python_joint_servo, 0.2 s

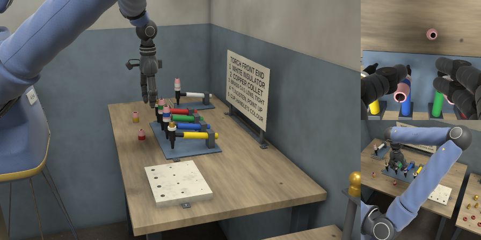R joints 132 25 -112 125 -65 29 100, 574 -31 181, 1 1 -100, 0 100 1, 36, tips 0 -30 177, 15 29 178, -15 29 178. Torso joints 538. Base. Camera 361 -1304 611, 23 90 -37, 97 -26 -2
arm.servo_j([2.309, 0.435, -1.955, 2.189, -1.130, 0.500, 1.745])
arm.gripper.move(0.036)
arm.move_thumb(0.000, -0.030, 0.177)
arm.move_index(0.015, 0.029, 0.178)
arm.move_middle(-0.015, 0.029, 0.178)
torso.move(0.538)
base.move(0.000, 0.000, 0.000)

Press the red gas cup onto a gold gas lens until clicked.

arm.servo_j([2.262, 0.391, -1.950, 2.248, -1.094, 0.431, 1.844])
arm.gripper.move(0.037)
